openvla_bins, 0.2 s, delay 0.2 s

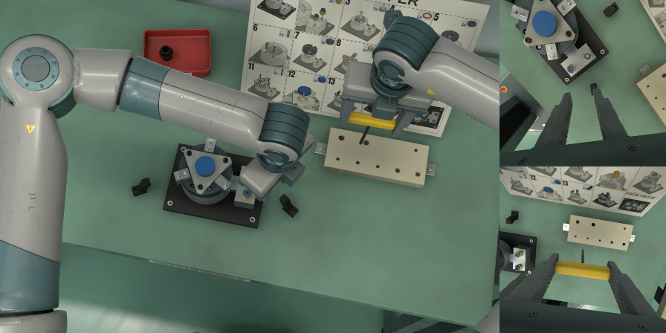R 203 -73 1173, -2 32 95, 98 18 -4, 79. L 39 34 1231, -2 32 95, 66 -71 26, 36. Base. Camera 1328, 1 -32 -95

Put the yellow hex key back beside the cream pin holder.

158 124 138 129 128 129 137 132 136 152 128 128 128 72 128 128 128
